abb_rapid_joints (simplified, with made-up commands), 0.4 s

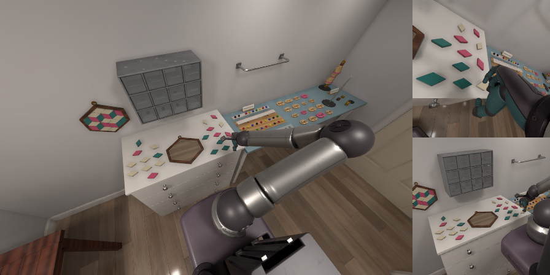R joints 90 58 56 123 51 -30 -93, 415 -256 71, 0 1 -100, 90 -43 -1, 26, tips 16 17 108, 17 74 107, 6 43 72, -10 40 64, -21 39 58. Torso joints 765. Base. Camera 10 119 796, 57 -26 -78, -42 -91 0
MoveAbsJ [89.6,57.6,56.4,122.8,51.1,-29.5,-92.7], v10, fine, tool0;
g_MoveTo 26.1;
Set_thumb [15.9,17.5,107.8];
Set_index [16.5,73.7,106.7];
Set_middle [6.4,43.4,71.9];
Set_ring [-10.0,39.9,63.8];
Set_little [-21.4,39.3,57.6];
Set_torso [765.3];
Set_base [0.0,0.0,0.0];

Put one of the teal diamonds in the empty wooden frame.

MoveAbsJ [80.8,70.1,55.7,119.2,43.2,-44.4,-82.3], v200, fine, tool0;
g_MoveTo 28.0;
Set_thumb [15.9,17.6,106.9];
Set_index [16.3,75.7,107.3];
Set_middle [5.7,43.5,74.6];
Set_ring [-10.1,40.0,66.3];
Set_little [-21.1,39.3,60.1];
Set_base [0.0,0.2,0.0];
